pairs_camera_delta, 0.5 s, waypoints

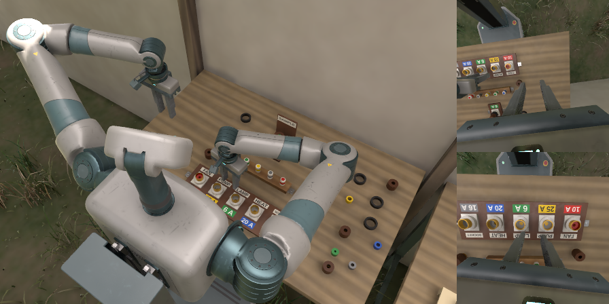R 7 109 1391, 4 57 82, -74 -54 40, 43. L -215 -143 1314, 3 57 82, -83 -45 34, 39. Base. Camera 1292, -4 -57 -82

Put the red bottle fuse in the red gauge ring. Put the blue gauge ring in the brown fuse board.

R: position x=+208 y=+75 z=-52 rotation rx=+0.3 ry=+9.1 rz=+12.7 | L: position x=+192 y=+103 z=+37 rotation rx=-0.2 ry=+0.8 rz=-0.4 | base forward=+0 left=+0 turn_left=+0.0
